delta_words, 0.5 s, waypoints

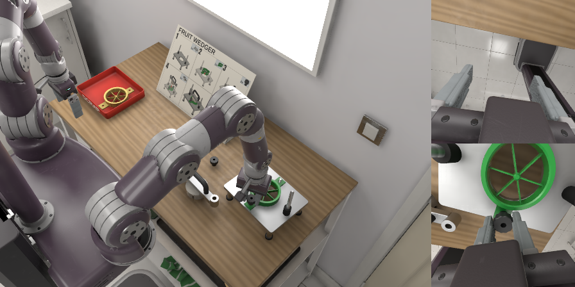R 119 1112 672, 0 100 0, 93 0 -37, 30. L -482 975 946, 0 100 1, 70 1 -71, 94. Base. Camera 2129, 0 78 63, 100 0 0

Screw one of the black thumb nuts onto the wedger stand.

R right 1 down 1 away 1 tipaway 1 cw 62 close 30 L right 0 B500500500
